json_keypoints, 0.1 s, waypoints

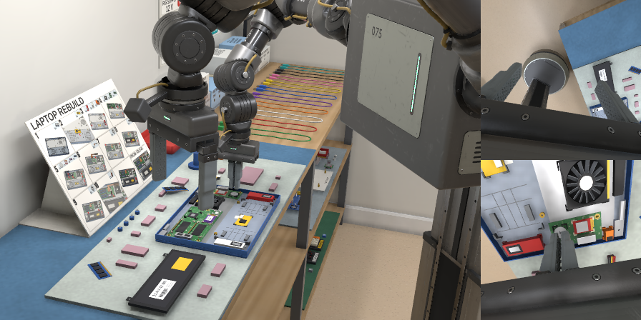R 224 -544 56, 0 0 -100, 82 -57 0, 4. L 531 123 371, 0 0 -100, 34 -94 0, 110. Base. Camera 742 981 766, -31 -88 -37, -95 31 4
{"right": {"points": [223.2, -543.3, 175.7, 213.8, -536.8, 55.7, 233.4, -550.3, 55.8]}, "left": {"points": [530.9, 123.0, 490.6, 552.9, 62.4, 370.3, 508.4, 184.6, 370.9]}, "base": [0.0, 0.0, 0.000]}

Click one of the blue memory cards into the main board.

{"right": {"points": [224.4, -543.1, 164.4, 213.9, -535.5, 44.3, 235.8, -551.0, 44.5]}, "left": {"points": [531.1, 123.6, 490.0, 552.4, 62.4, 369.9, 509.4, 185.1, 370.2]}, "base": [0.0, -0.1, 0.000]}
